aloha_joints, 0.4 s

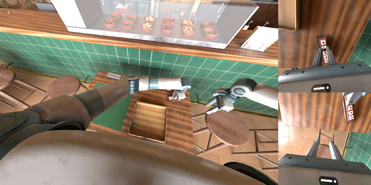R joints 76 69 -99 118 -106 73 -36, 475 -400 932, 0 0 -100, 100 -3 0, 44. L joints 57 -9 -84 67 44 -80 8, 590 -199 828, 21 -7 -98, 91 37 17, 19. Torso joints 833. Base. Camera 123 12 1544, 52 12 -85, 23 -97 0
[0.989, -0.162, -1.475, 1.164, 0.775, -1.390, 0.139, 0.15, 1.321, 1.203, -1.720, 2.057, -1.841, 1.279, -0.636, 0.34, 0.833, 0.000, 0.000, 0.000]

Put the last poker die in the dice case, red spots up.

[0.940, -0.071, -1.392, 1.216, 0.849, -1.262, 0.071, 0.08, 1.321, 1.203, -1.720, 2.057, -1.841, 1.279, -0.635, 0.34, 0.833, 0.000, 0.000, 0.000]
